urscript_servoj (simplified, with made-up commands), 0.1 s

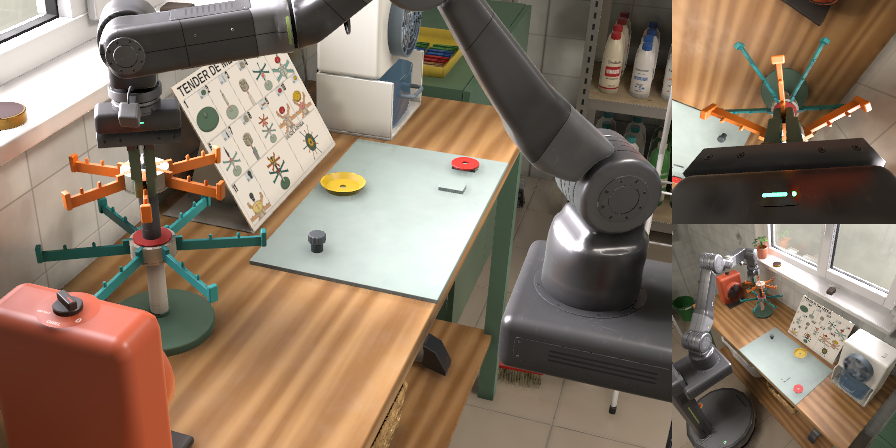R joints -29 50 47 0 83 -93, 660 258 267, 0 0 -100, 85 53 0, 5. Torso joints 537. Base. Camera 2 1255 859, 31 -82 -49, -94 -35 1
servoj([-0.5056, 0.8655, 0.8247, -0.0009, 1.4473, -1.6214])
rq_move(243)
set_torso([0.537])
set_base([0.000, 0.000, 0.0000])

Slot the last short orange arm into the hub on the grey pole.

servoj([-0.5050, 0.8662, 0.8290, -0.0009, 1.4440, -1.6242])
rq_move(213)
